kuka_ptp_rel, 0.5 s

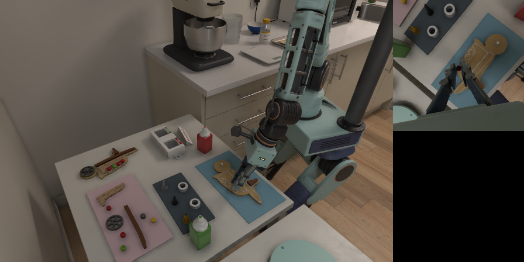R joints -39 19 5 137 -54 24 -67, 355 195 59, 33 -11 -94, -32 -95 0, 14. Torso joints 282. Base. Camera 631 734 703, -21 -77 -60, -96 27 -1

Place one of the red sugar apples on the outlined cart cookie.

PTP_REL {A1 -1.18, A2 1.65, A3 -1.24, A4 0.24, A5 -2.82, A6 -1.06, A7 2.55}
GRIP(9.8)
